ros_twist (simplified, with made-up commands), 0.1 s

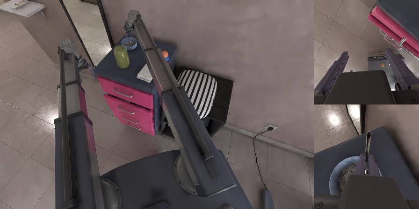R 1037 -108 63, 56 20 -80, 34 -94 0, 6. L 734 210 17, 0 0 -100, 0 -100 0, 80. Camera 27 -20 702, 50 -16 -85, -30 -95 0

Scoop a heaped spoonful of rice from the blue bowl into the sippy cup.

right_twist: {linear: {x: -0.036, y: -0.014, z: 0.001}, angular: {x: 0.00, y: 0.00, z: 0.00}}
right_gripper: {position: 0.000}
left_twist: {linear: {x: 0.000, y: 0.000, z: 0.000}, angular: {x: 0.00, y: 0.00, z: 0.00}}
left_gripper: {position: 0.080}
